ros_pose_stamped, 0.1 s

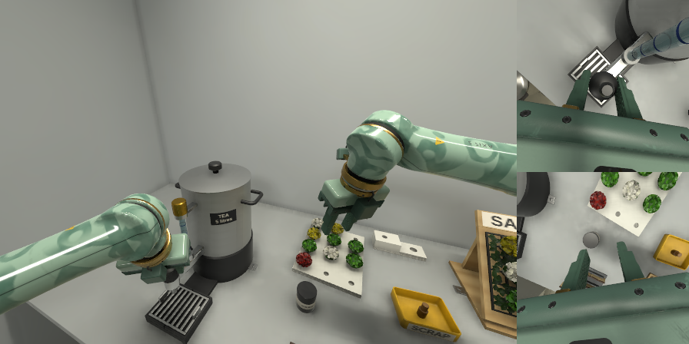R 493 -312 991, 27 -2 -96, -8 -100 0, 41. L 587 41 900, 44 -6 -90, -15 -99 0, 35. Base. Head -20 23. Camera 217 -31 1269, 86 -31 -39, -34 -94 0
right_pose: {position: {x: 0.4932, y: -0.3123, z: 0.9907}, orientation: {x: 0.990, y: -0.042, z: 0.135, w: 0.004}}
right_gripper: {position: 0.0406}
left_pose: {position: {x: 0.5875, y: 0.0411, z: 0.9002}, orientation: {x: 0.971, y: -0.072, z: 0.226, w: 0.015}}
left_gripper: {position: 0.0349}
base: {forward: 0.0000, left: 0.0000, turn_left: 0.000}
head: {pan: -0.349, tilt: 0.401}

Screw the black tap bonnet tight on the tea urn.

right_pose: {position: {x: 0.4930, y: -0.3127, z: 0.9906}, orientation: {x: 0.990, y: -0.042, z: 0.135, w: 0.004}}
left_pose: {position: {x: 0.5850, y: 0.0406, z: 0.8996}, orientation: {x: 0.926, y: -0.305, z: 0.212, w: 0.068}}
left_gripper: {position: 0.0239}
base: {forward: -0.0001, left: -0.0001, turn_left: 0.000}
head: {pan: -0.346, tilt: 0.401}
